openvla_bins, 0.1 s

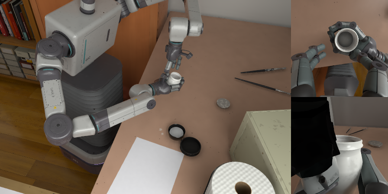R 171 -83 1246, 85 -30 43, 52 65 -55, 0, tips 0 -8 140, 12 4 141, -12 -1 140. L 123 -121 1211, -4 70 72, -49 61 -62, 72, tips 0 46 145, 12 -44 146, -12 -43 147. Camera 1728, 1 -70 -71

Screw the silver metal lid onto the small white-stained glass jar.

128 128 128 128 128 128 1 128 128 128 128 128 128 128 128 128 128 128 128 129 122 124 168 128 128 128 128 128 128 128 128 128
